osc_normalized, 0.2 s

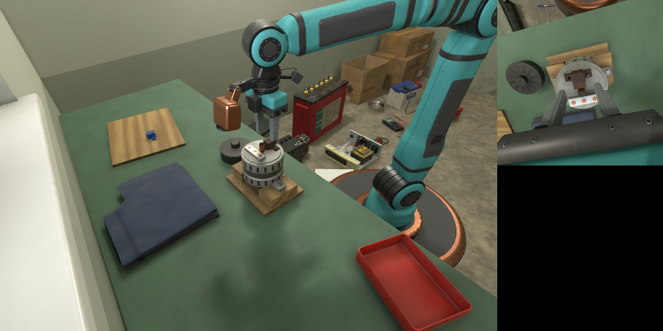R 442 -341 995, 0 0 -100, 34 94 0, 48. Base. Camera 959 -13 1391, -61 -47 -64, -57 82 -7

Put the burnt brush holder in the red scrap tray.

[0.001, 0.000, -0.101, 0.000, 0.000, 0.000, 0.13, 0.000, 0.000, 0.000]
